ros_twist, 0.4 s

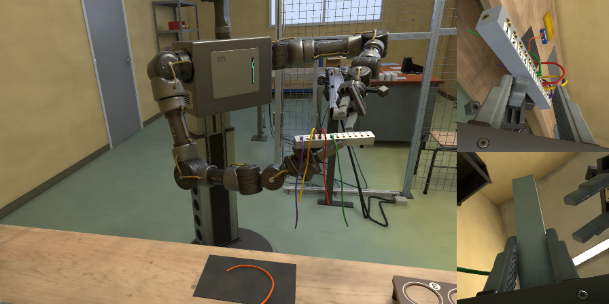R 598 23 181, 54 65 54, -84 49 25, 30. L 574 87 230, 43 -81 -40, -15 -50 85, 46. Camera 1152 -674 494, -80 48 -36, 54 84 -5

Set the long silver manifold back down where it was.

right_twist: {linear: {x: 0.000, y: 0.000, z: 0.000}, angular: {x: 0.00, y: 0.00, z: 0.00}}
right_gripper: {position: 0.000}
left_twist: {linear: {x: 0.015, y: 0.036, z: -0.025}, angular: {x: -0.50, y: 0.40, z: 0.33}}
left_gripper: {position: 0.046}
